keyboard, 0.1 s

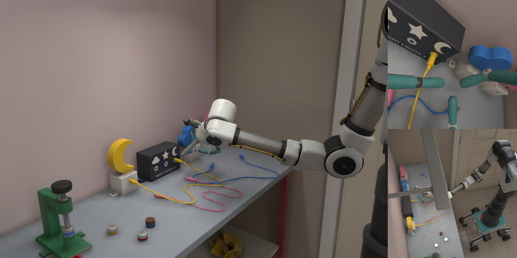R -14 438 1177, -33 66 68, 71 -30 64, 27, tips 0 -20 168, 17 10 167, -17 10 167. Base. Camera 520, -1 29 96, 100 2 0

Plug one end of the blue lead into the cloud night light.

> d7 f1 k1 e4
